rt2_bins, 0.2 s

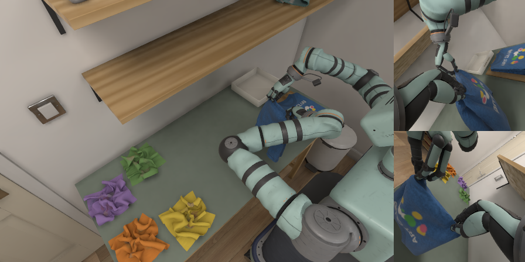R 490 -147 1039, 14 0 -99, 29 96 4, 0, tips 16 36 104, 17 49 106, 3 48 104. L 365 -96 1039, 24 -9 -97, -90 36 -25, 0, tips 11 -41 103, 18 -50 106, 4 -53 104. Base. Camera 127 509 1720, 52 -35 -78, -63 -78 -7

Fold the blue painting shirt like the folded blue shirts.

0 128 124 127 127 127 139 255 128 128 128 128 128 128 128 128 128 125 115 127 129 128 133 255 128 128 128 128 128 128 128 128 128 128 128 128
